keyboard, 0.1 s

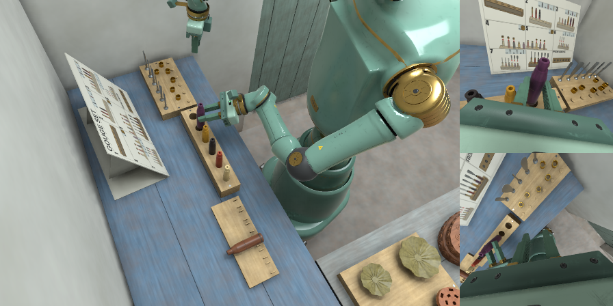R -66 797 912, -6 100 0, 14 1 99, 26. L -38 918 714, -93 36 -6, -6 -1 100, 26. Base. Camera 1814, 5 85 52, 100 -6 0

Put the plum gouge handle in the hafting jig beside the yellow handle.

L> f2 w1 x26
